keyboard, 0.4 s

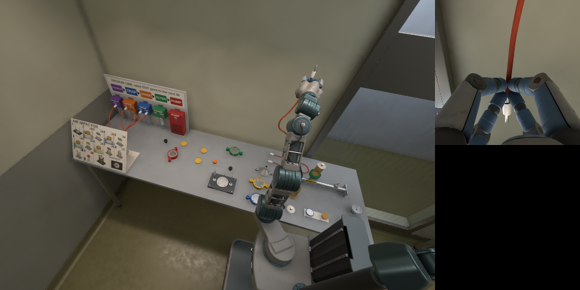R 471 473 845, 37 10 92, -63 -71 33, 9, tips 0 -14 158, 15 0 157, 0 14 159, -15 0 157. Base. Camera 1183, 5 75 67, 100 -6 0

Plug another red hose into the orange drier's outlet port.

> x9 B 45 0 -0.1
